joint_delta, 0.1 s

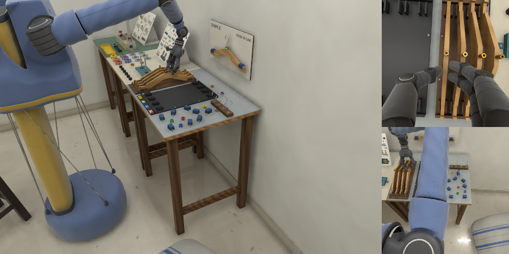R joints 106 2 -125 79 -66 40 72, 754 81 920, -34 -2 -94, -4 100 -1, 14, tips 0 -18 175, 15 18 177, -15 18 177. Torso joints 712. Base. Camera 152 -1672 1651, 32 78 -54, 91 -40 -4

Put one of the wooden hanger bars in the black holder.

R495501500500503493501503t500497502i500501501m500501501 B500500500
